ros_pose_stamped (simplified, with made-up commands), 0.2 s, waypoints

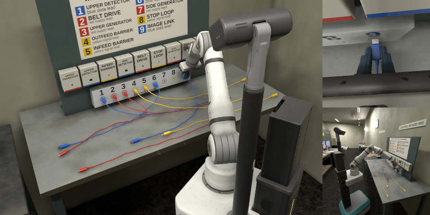R 561 -517 74, 45 -22 -87, -45 -89 0, 15. Base. Camera -336 871 936, 52 -66 -54, -81 -59 -6
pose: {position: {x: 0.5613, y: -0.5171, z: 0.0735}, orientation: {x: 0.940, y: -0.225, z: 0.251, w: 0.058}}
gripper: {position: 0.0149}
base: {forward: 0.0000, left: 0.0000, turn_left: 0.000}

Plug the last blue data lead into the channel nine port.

pose: {position: {x: 0.5681, y: -0.5206, z: 0.0738}, orientation: {x: 0.939, y: -0.226, z: 0.253, w: 0.059}}
gripper: {position: 0.0000}
base: {forward: -0.0001, left: 0.0000, turn_left: 0.000}
